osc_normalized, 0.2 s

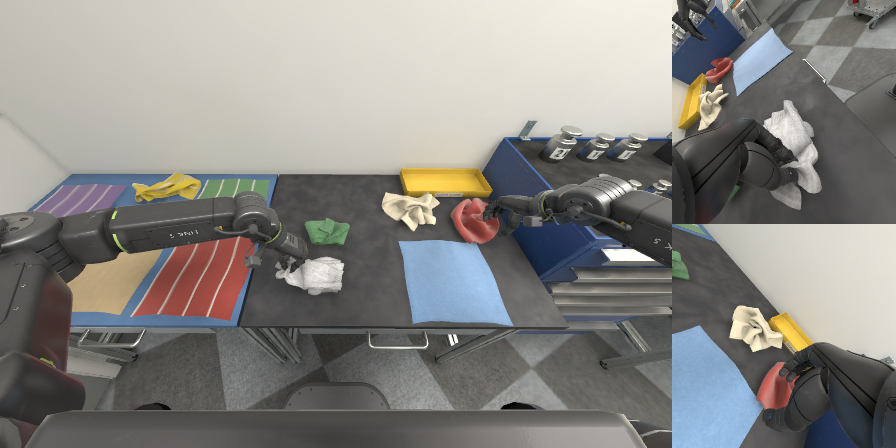R 496 -409 953, 0 0 -100, 98 18 0, 44, tips 13 11 104, 18 67 105, 3 68 105, -11 68 102, -23 70 92. L 413 116 885, -4 28 -96, -17 94 28, 0, tips 12 -29 105, 21 -41 105, 6 -42 105, -8 -36 47, -18 -35 42. Base. Head 0 50. Camera 130 -1 1396, 64 0 -77, 0 -100 0

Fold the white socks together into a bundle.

[0.000, -0.002, -0.001, 0.000, 0.000, 0.000, -0.11, 0.000, 0.000, 0.000, 0.000, 0.000, 0.000, 0.000, 0.000, 0.000, 0.000, 0.000, 0.000, 0.000, 0.000, 0.000, 0.012, -0.077, 0.008, 0.099, 0.020, -0.056, 1.00, 0.000, 0.000, 0.000, 0.000, 0.000, 0.000, 0.000, 0.000, 0.000, 0.000, 0.000, 0.000, 0.000, 0.000, 0.000, 0.000, 0.000, 0.000, 0.000, 0.000]
